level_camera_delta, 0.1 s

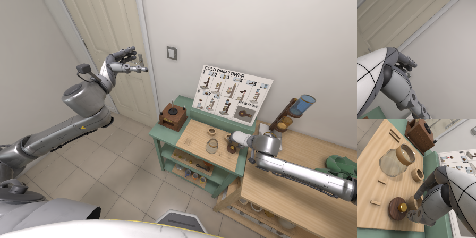R 333 669 395, 21 95 24, -68 -4 73, 16, tips 15 28 134, 17 74 135, 7 47 80, -11 43 72. L -150 206 480, 86 -1 50, 50 14 -86, 104, tips 9 10 133, 25 -112 135, 7 -113 135, -11 -113 131. Base. Camera 749, 0 75 66, 100 0 0

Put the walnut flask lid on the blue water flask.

R499517500500500500500t500501499i500500500m499500500r500500500 L500500500 B500500500
